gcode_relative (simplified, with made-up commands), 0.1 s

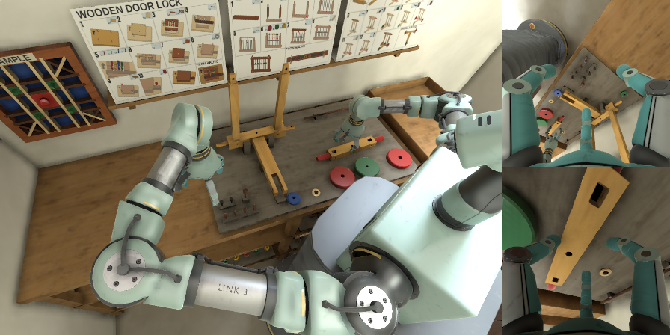R 385 -477 878, 2 -15 -99, 91 -41 8, 75, tips 0 -51 147, 37 21 147, -37 22 146. L 473 227 1169, 0 0 -100, 71 70 0, 100, tips 0 58 147, 50 -29 147, -50 -29 147. Base. Camera 133 383 1780, 40 -39 -83, -68 -73 2

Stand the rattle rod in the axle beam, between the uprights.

T1 G91 G1 X13.5 Y-9.4 Z5.4 A0.4 B-2.2 C-0.4 S61.8
T1 M100 (index) -3.5 -2.0 0.1
T1 M100 (middle) 3.5 -2.0 0.0
T2 G91 G1 X0.0 Y0.0 Z0.0 A0.0 B0.0 C0.0 S100.5
